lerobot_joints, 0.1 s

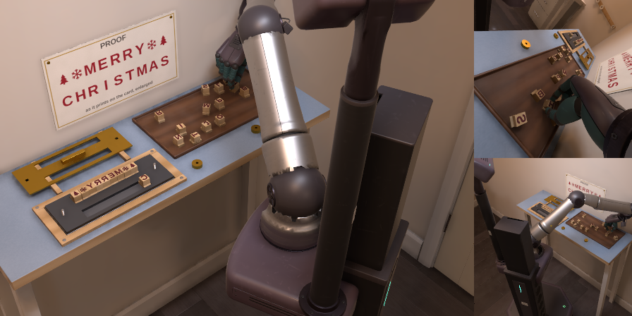R joints 50 55 -20 54 39 104 -153, 397 -416 28, 10 -1 -99, 10 99 0, 5, tips 15 32 124, 16 60 125, 7 44 68, -10 40 61, -21 40 54. Torso joints 567. Base. Camera -205 874 1013, 31 -68 -66, -90 -43 2
{"j1.pos": 49.6, "j2.pos": 54.8, "j3.pos": -20.5, "j4.pos": 53.9, "j5.pos": 39.4, "j6.pos": 104.1, "j7.pos": -153.4, "grip.pos": 5, "thumb_x.pos": 15.1, "thumb_y.pos": 32.3, "thumb_z.pos": 123.8, "index_x.pos": 15.6, "index_y.pos": 60.0, "index_z.pos": 125.0, "middle_x.pos": 6.7, "middle_y.pos": 44.2, "middle_z.pos": 68.5, "ring_x.pos": -9.8, "ring_y.pos": 39.6, "ring_z.pos": 60.7, "little_x.pos": -21.1, "little_y.pos": 39.5, "little_z.pos": 54.5, "t1.pos": 566.6, "forward.pos": 0.0, "left.pos": 0.0, "turn_left.pos": 0.0}

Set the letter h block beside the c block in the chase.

{"j1.pos": 49.7, "j2.pos": 54.6, "j3.pos": -20.5, "j4.pos": 53.6, "j5.pos": 39.4, "j6.pos": 104.4, "j7.pos": -153.2, "grip.pos": 0, "thumb_x.pos": 16.8, "thumb_y.pos": 46.8, "thumb_z.pos": 119.3, "index_x.pos": 17.4, "index_y.pos": 46.6, "index_z.pos": 120.5, "middle_x.pos": 6.6, "middle_y.pos": 44.2, "middle_z.pos": 66.3, "ring_x.pos": -9.9, "ring_y.pos": 39.7, "ring_z.pos": 59.2, "little_x.pos": -20.9, "little_y.pos": 39.8, "little_z.pos": 53.0, "t1.pos": 566.6, "forward.pos": 0.0, "left.pos": 0.1, "turn_left.pos": 0.0}
